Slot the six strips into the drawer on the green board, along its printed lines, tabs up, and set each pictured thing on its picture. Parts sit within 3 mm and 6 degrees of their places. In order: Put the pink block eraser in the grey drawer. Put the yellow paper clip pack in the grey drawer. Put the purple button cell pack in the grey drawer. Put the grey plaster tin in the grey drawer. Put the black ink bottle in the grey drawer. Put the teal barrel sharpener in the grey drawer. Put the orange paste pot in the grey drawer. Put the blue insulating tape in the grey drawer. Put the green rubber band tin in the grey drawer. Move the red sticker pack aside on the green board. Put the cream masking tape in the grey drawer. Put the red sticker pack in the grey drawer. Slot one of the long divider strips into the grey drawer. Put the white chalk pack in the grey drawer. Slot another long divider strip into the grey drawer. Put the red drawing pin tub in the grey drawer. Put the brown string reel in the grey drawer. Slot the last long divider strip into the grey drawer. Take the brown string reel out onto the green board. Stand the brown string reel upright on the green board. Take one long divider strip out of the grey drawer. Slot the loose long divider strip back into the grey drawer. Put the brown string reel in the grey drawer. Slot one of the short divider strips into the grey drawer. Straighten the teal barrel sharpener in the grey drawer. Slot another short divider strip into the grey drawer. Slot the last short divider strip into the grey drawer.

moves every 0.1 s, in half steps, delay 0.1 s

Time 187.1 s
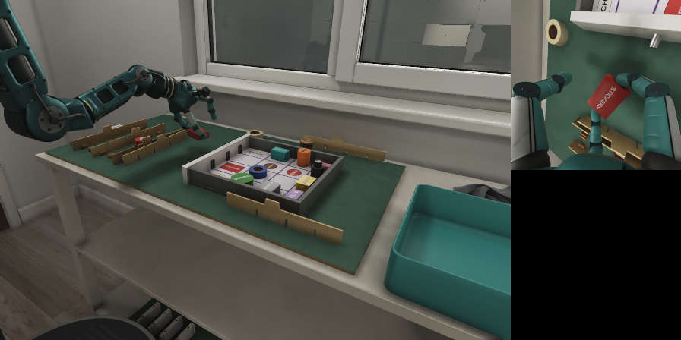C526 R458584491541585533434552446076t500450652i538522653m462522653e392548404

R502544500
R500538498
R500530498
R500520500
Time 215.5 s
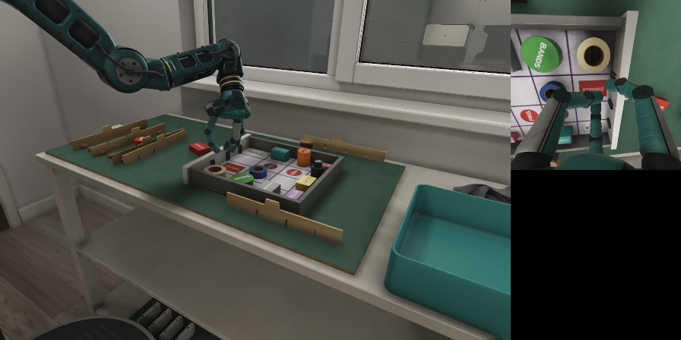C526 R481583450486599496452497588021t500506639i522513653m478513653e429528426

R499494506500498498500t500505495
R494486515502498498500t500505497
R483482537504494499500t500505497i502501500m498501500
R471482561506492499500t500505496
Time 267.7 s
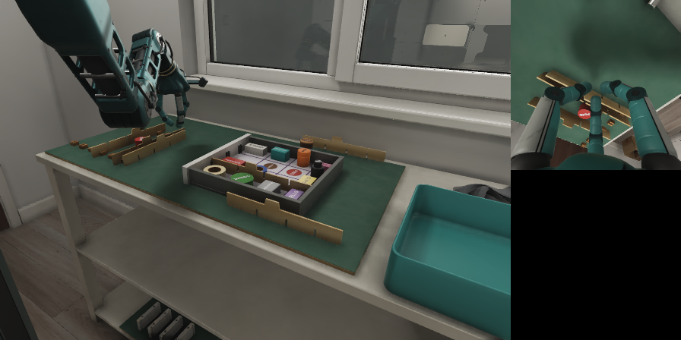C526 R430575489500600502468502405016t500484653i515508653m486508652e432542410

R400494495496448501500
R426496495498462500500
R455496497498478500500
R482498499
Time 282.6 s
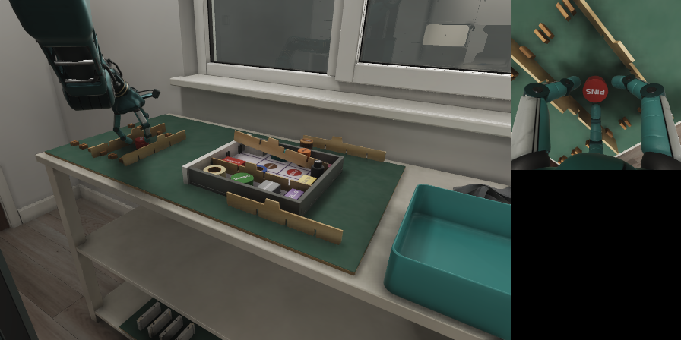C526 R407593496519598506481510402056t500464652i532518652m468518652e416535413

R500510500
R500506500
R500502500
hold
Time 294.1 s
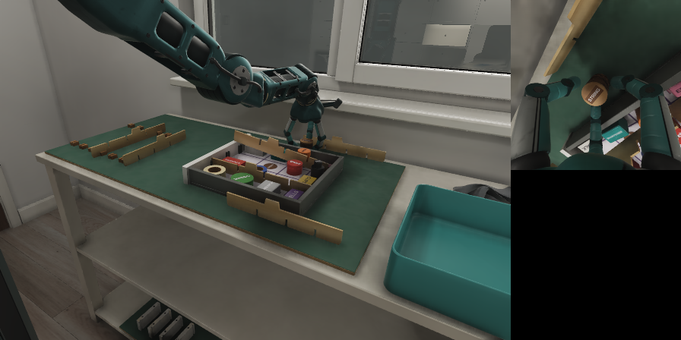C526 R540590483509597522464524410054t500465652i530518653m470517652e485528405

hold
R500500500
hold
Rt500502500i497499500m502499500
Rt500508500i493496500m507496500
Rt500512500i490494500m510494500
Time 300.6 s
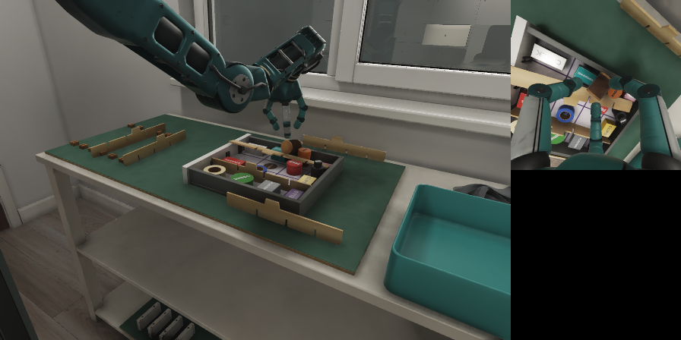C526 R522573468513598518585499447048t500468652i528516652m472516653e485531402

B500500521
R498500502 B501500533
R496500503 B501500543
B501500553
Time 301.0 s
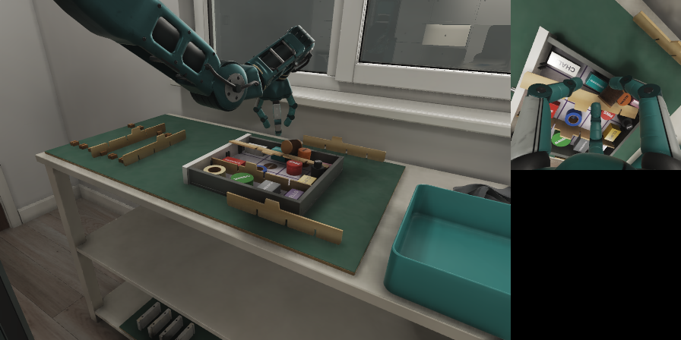C526 R512573476511598519589499454048t500468652i528516652m472516653e480531407

R498502500 B501500561
R498500500 B501500569
B501500575
B501500580
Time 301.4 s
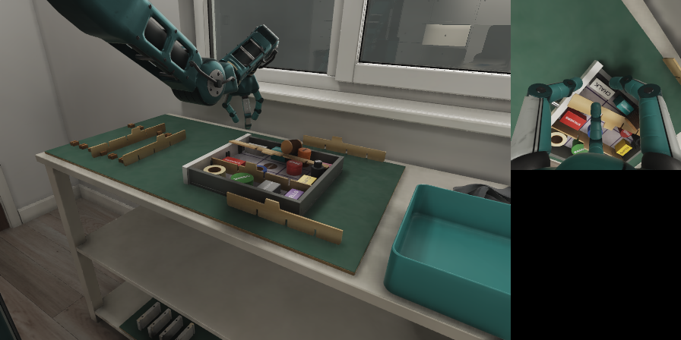C526 R485573491507598521596499471048t500468652i528516652m472516653e467532417

R498500500 B502500583
B502500585
B502500585
B501500583
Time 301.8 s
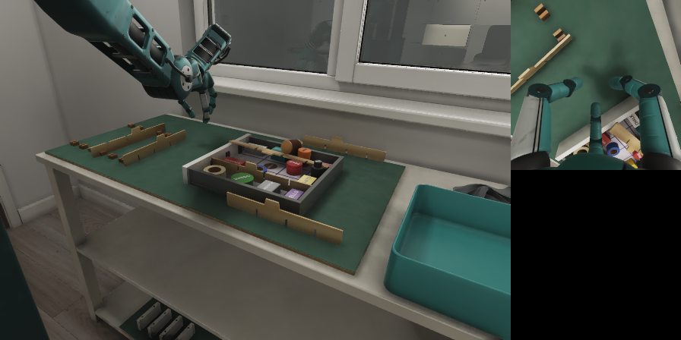C526 R448573502502598522600499495048t500468652i528516652m472516653e448532426

B501500580
B501500575
B502500568
B501500561
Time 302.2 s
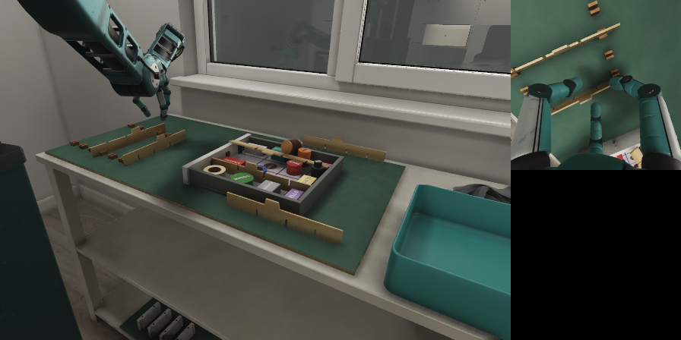C526 R413573504498598522599498516048t500468652i528516652m472516653e430532430

R502500502 B501500552
B501500543
R502498500 B501500532
R504500499 B500500521
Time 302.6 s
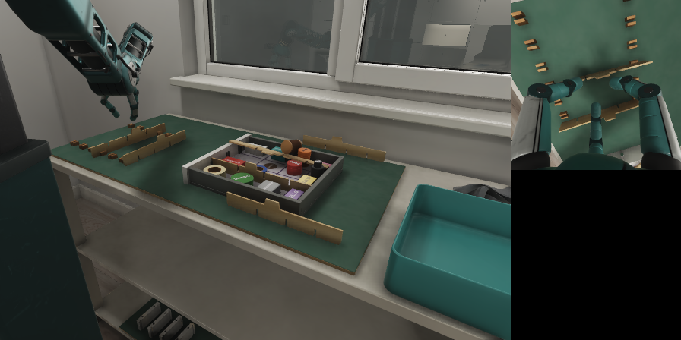C526 R393573502495598521596498529048t500468652i528516652m472516653e419532431

hold
R504500499
hold
hold
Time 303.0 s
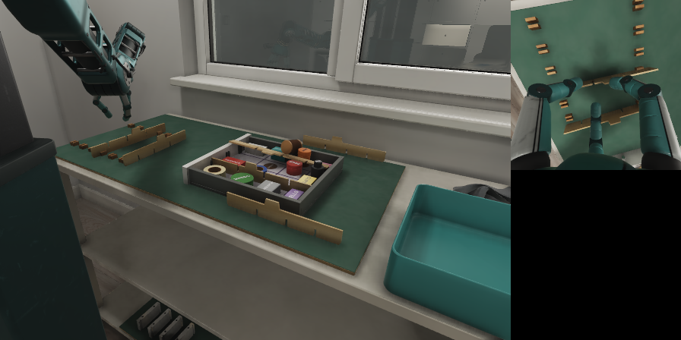C526 R391573501495598521595499530048t500468652i528516652m472516653e418532430

hold
hold
hold
R500502500e500494498
Re499486496
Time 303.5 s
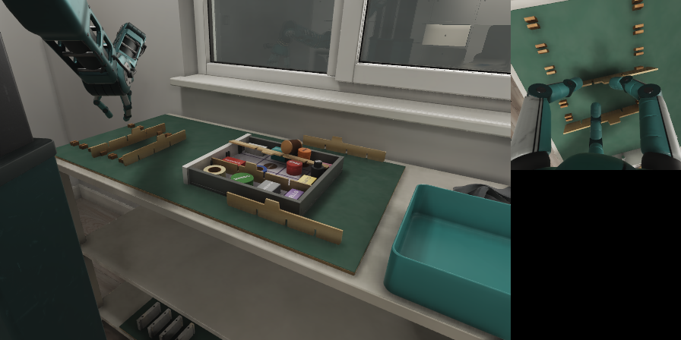C526 R391573501495598521595499530048t500468652i528516652m472516653e418531430

Re501478496
Re501474494
Re501470494
Re501468494
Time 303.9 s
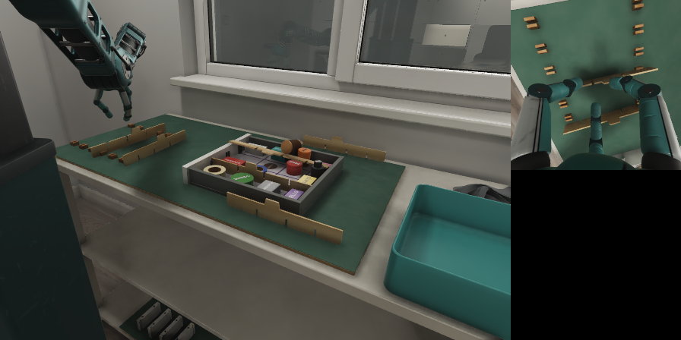C526 R391574501495598521595499530048t500468652i528516652m472516653e418526430

R500500500e501468496
Re501470496
R500498500e500474498
Re500482498
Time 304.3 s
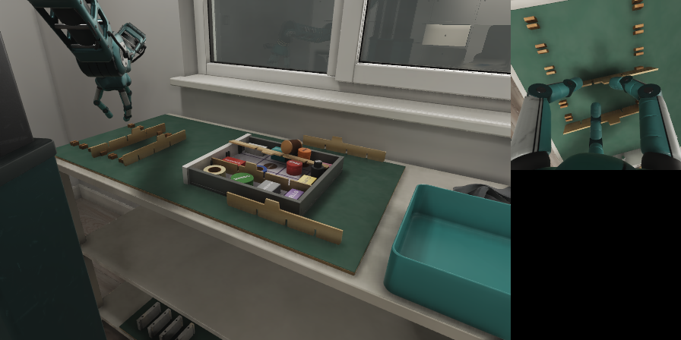C526 R391573501495598521595499530048t500468652i528516652m472516653e418520429

hold
hold
hold
hold
R502508498504492485500t500502500i498499500m502499500
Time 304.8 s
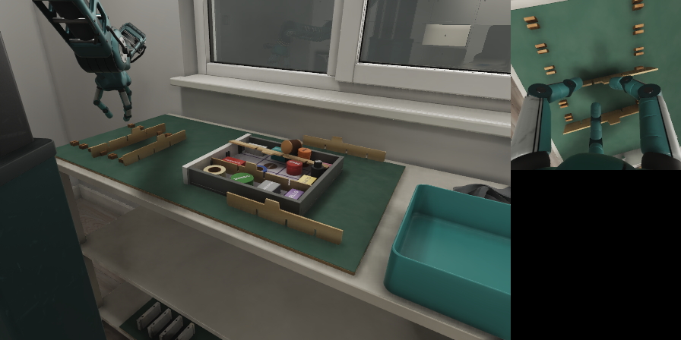C526 R391573501495598521595499530048t500468652i528516652m472516653e418519429

R501516496509484468500t500508500i493496500m507496500
R499522494510480460500t500512500i490494500m510494500
R497520496509482462500t500503500i498499500m502499500
R500512498504488475500t500504499i494497498m507496498
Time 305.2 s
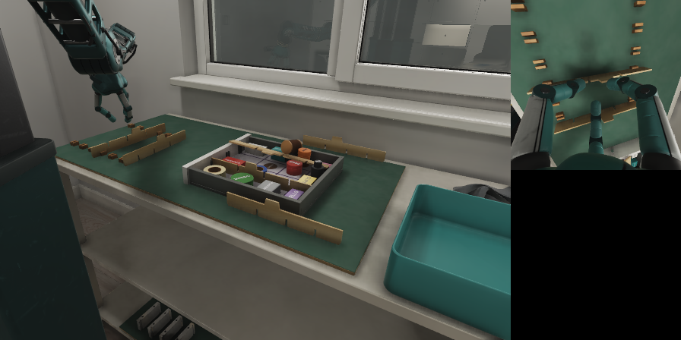C526 R392577501512596527589478540031t500477653i521512653m479512653e412520427

Rt500502500i498499500m503498500
R502500500t500504500i496498500
Rt500499500i501500500m499500500
Rt500504499i495497498m505497498
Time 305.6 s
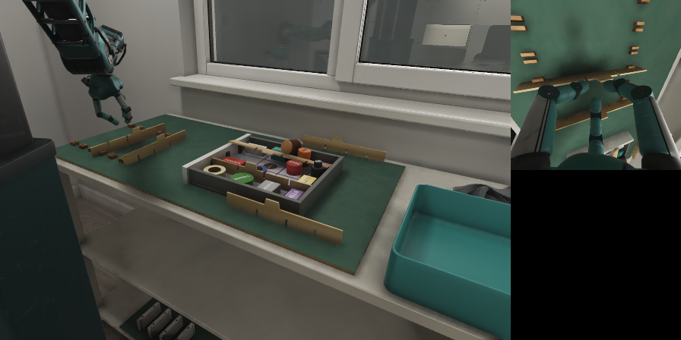C526 R392578501518594529586470542025t500479652i519511652m482510653e411519427

Rt500502500i499499500m501500500
Rt500502499i498499499m503499499
R498500498t500504498i495497498m506497497
Rt500499501i500500501m499501501
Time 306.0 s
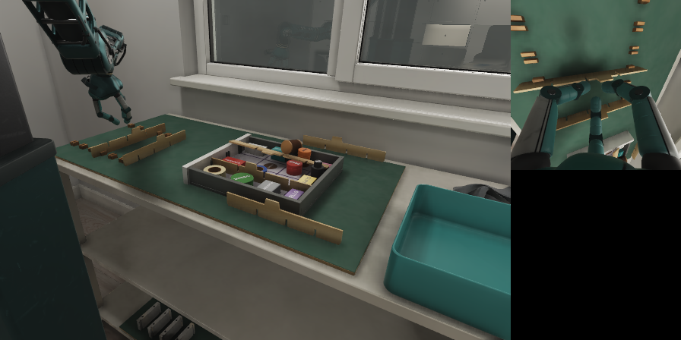C526 R392578501518594529586470542020t500481651i516509651m485509651e411520427

hold
R500500500
hold
R500504500
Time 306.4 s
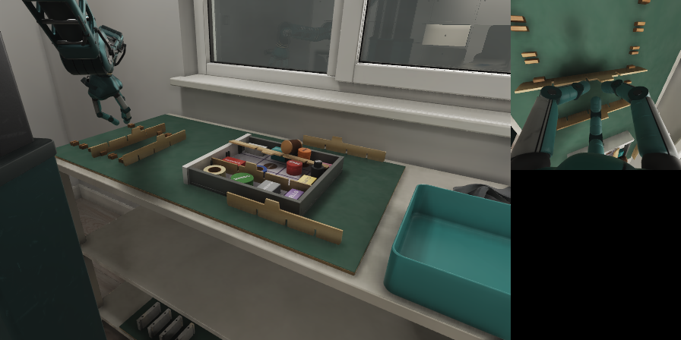C526 R392578500518594529586471542022t500480653i516509652m484509653e411520427

R502512500
R502524500
R502538500500498500500
R502544502
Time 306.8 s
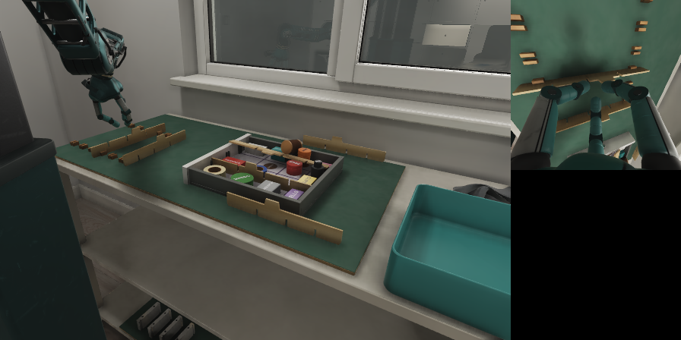C526 R392581501518594529586471542022t500480653i516510652m483510653e411520427

R502546502
R500540502
R500534500
R500524500
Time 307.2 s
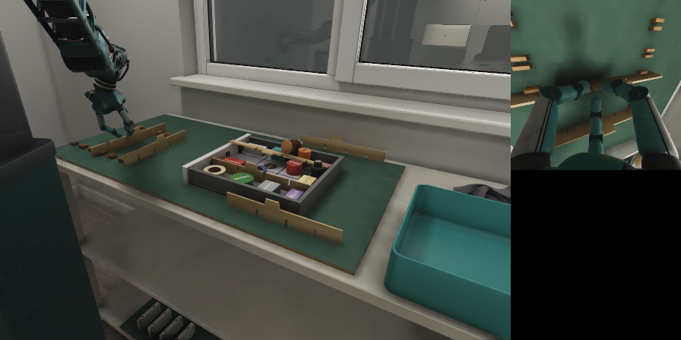C526 R392590501518594529585470543022t500480653i516510652m483510653e411518429

R500516498
R500506500
hold
hold
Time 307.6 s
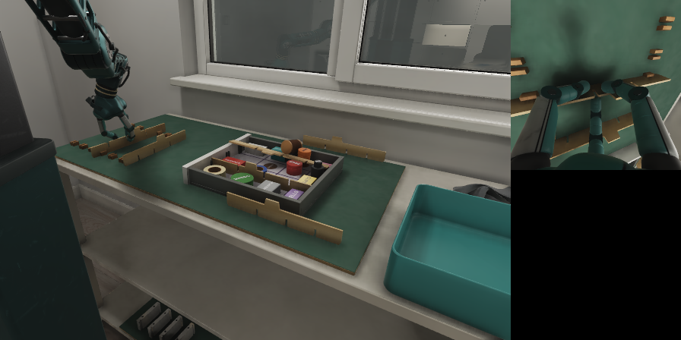C526 R392593501518594529585470543022t500480653i516510652m483510653e411517429

R500500500
hold
Rt500506500i496498500m505497500
hold
Rt500506500i496498500m505497500
Rt500506500i496498500m505497500
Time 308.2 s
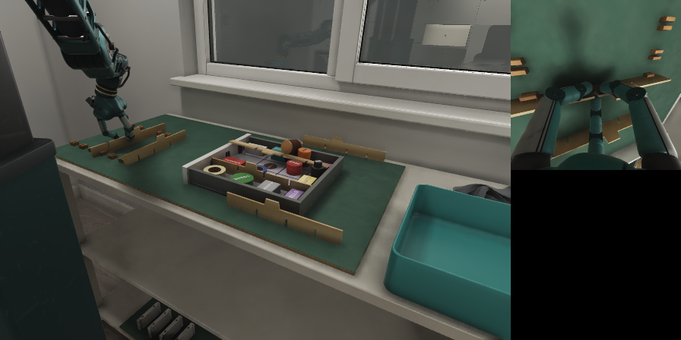C526 R392593501518594529585471543012t500486653i513508652m488507653e411517429

Rt500506500i496498500m505497500
Rt500506499i496498500m505497499
Rt500500499i495497500m501499499
Ri495497500
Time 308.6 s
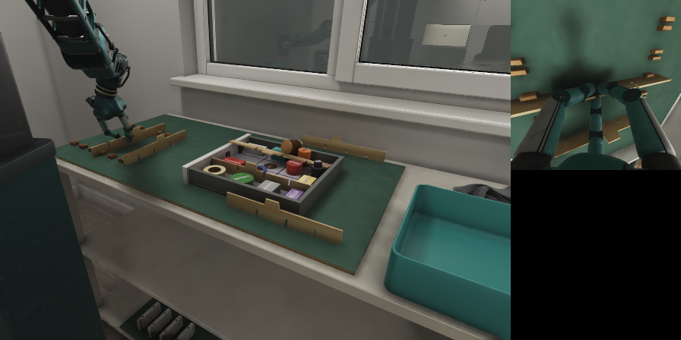C526 R392593501518594529585470543006t500490653i510506653m489506654e411517429

Rt500502499i498499499m504498498
Rt500511496i490494493m514492493
Rt500518491i481489485m523486485
Rt500522487i475486480m529483478
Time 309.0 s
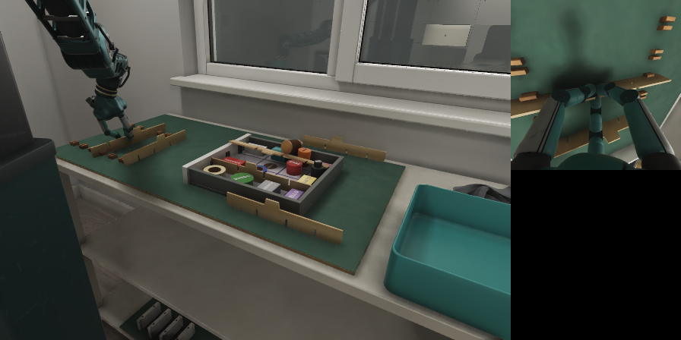C526 R392593501518594529585471543001t500493652i506504651m490506653e411517429

R500496500t500520487
R500492500
R498478500
R498462500i478487482
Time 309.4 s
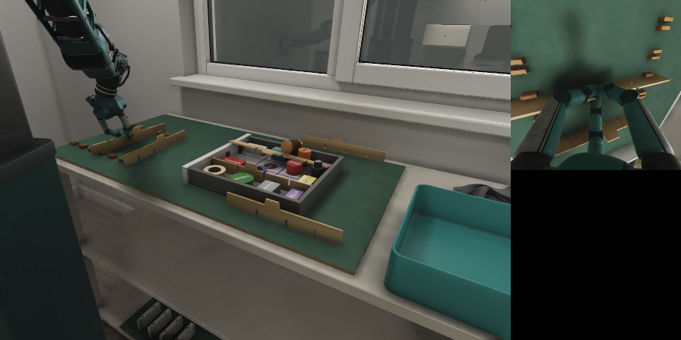C526 R392591501518594529585471543000t500494651i506503651m490506653e411518428

R500436500
R504414499
R516406514506496501500
R534418539519488503500
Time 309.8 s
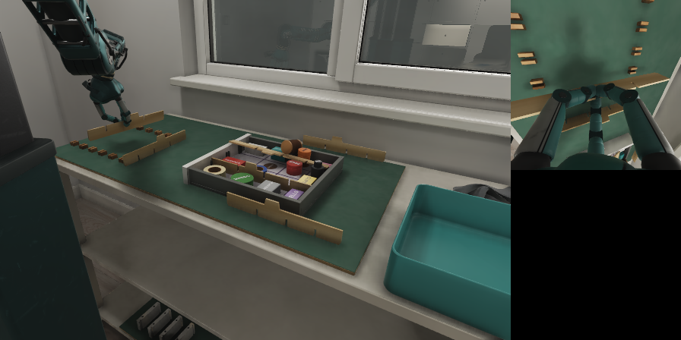C526 R393575502517594531585470543000t500494651i506503651m490506653e412520427

R550440563533480501500
R558458578542478500500
R570474574540476494500
R588480560531476489500
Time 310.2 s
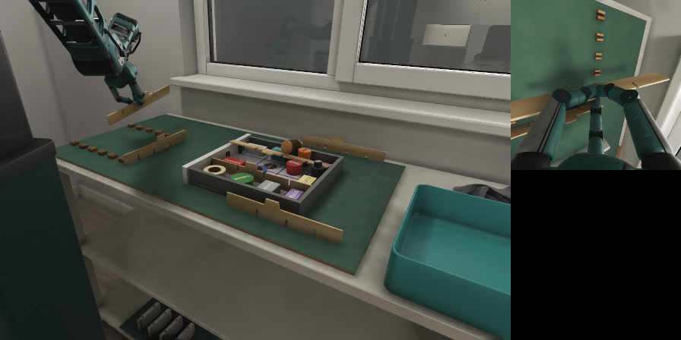C526 R404566516510583555578459547000t500494651i506503651m490506653e419520428

R602486543522476483500
R610492530515478480500
R612496522511478476500
R613496513506478475500
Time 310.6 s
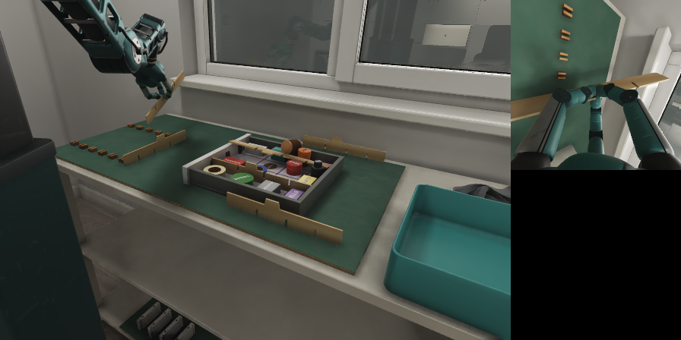C526 R426563524511574567563443553000t500494651i506503651m490506653e428519429

R614498503504480475500
R615500495500480476500
R613502487498482474500
R612500481496482474500
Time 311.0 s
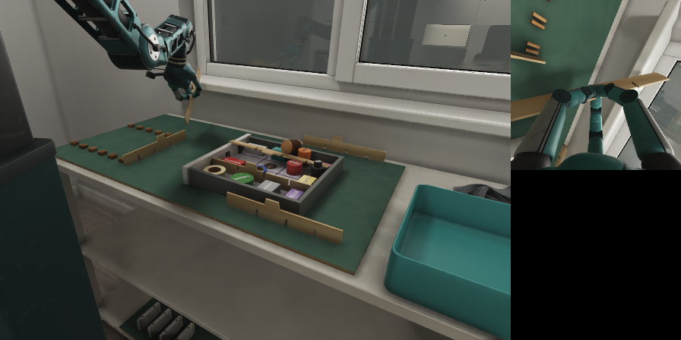C526 R450563524513571570544433560000t500494651i506503651m490506653e438517430

R609504473494482475500
R608506468492480475500
R605508460490480475500
R604510452489482477500
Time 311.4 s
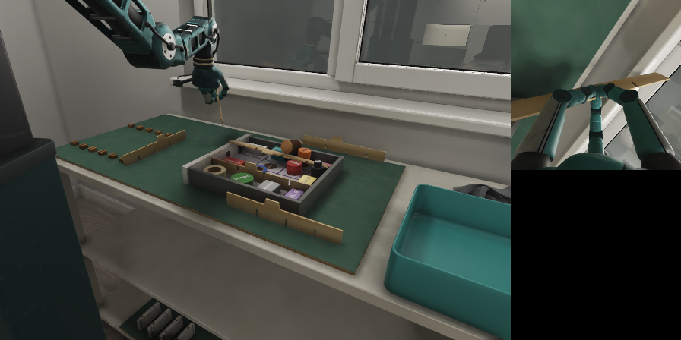C526 R472564518516571568523430568000t500494651i506503651m490506653e446516428

R599514445487482478500
R596518441485480480500
R591520434483478482500
R586522428482478485500
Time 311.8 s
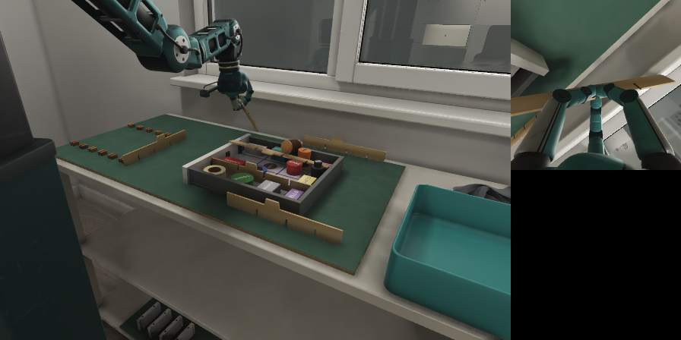C526 R492568505516576563503436577000t500494651i506503651m490506653e454518423

R580522423480478487500
R575522420480476489500
R570518413478474491500
R565512405477474495500
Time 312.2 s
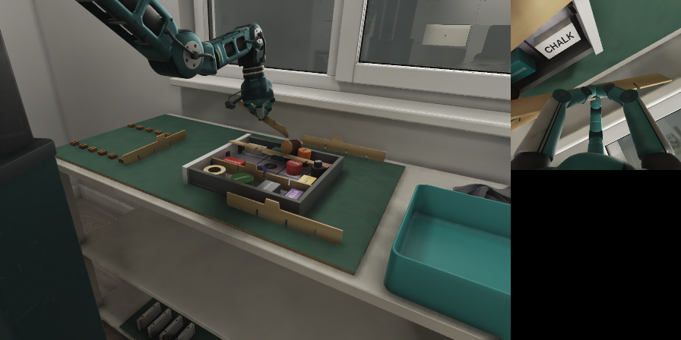C526 R508572489512583554484448584000t500494651i506503651m490506653e461520417

R556506401478472499500
R547502398478470503500
R531500396475470512500
R510502393469470523500
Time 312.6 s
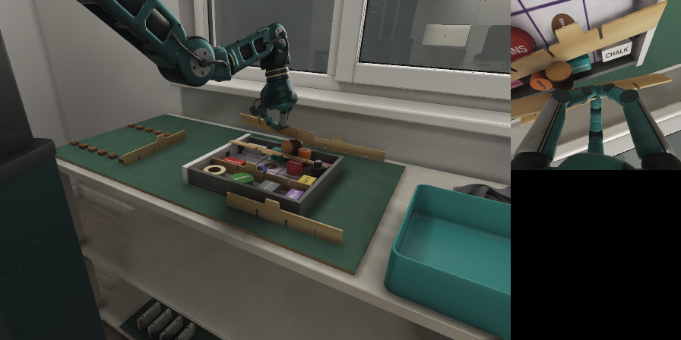C526 R518573467499591542467460586000t500494651i506503651m490506653e468522410

R492508396468472531500
R483516401469474535500
R484520423478478528500
R493522455488486516500
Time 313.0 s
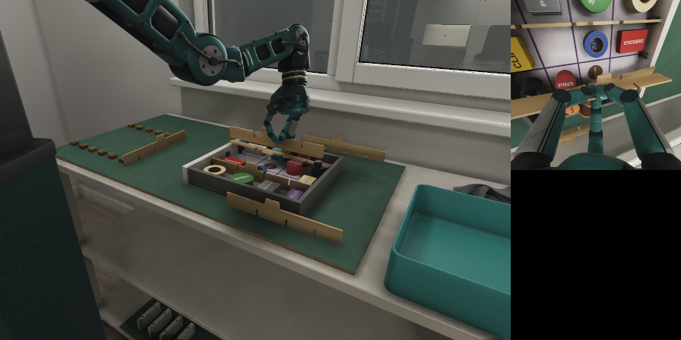C526 R515576447474594520459470586000t500494651i506503651m490506653e474520407

R499520480
hold
R500502500500500500500
hold
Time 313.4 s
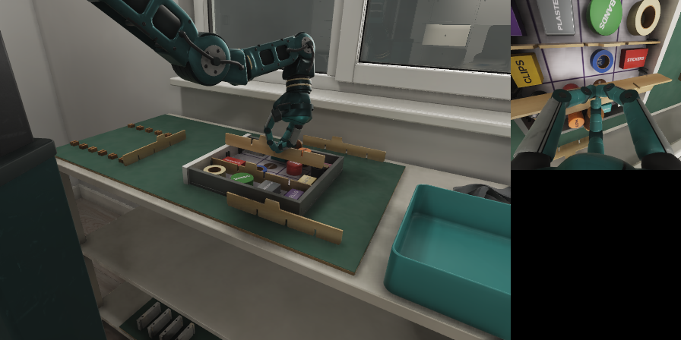C526 R515579445471594518457470585000t500494651i506503651m490506653e474520406

hold
R502500500507500491500
R504500497512502484500
R501504496508502487500
R502506498
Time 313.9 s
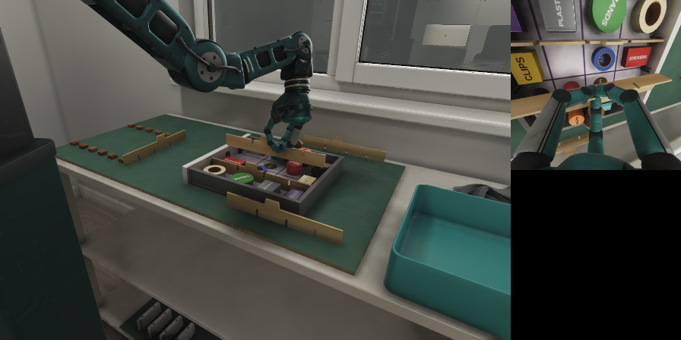C526 R516579444477595523456469584000t500494651i506503651m490506653e471525403

R500510502
R500514502
R498510502
R494508503
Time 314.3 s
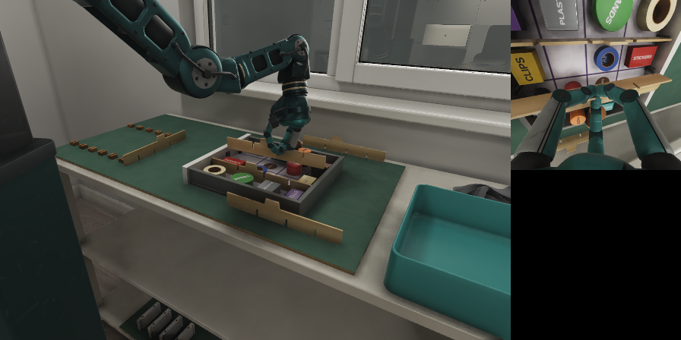C526 R516581445478595523456469584000t500494651i506503651m490506653e470525403

R494510503502500502500
R498514500
R500516500
R500518500502500502500
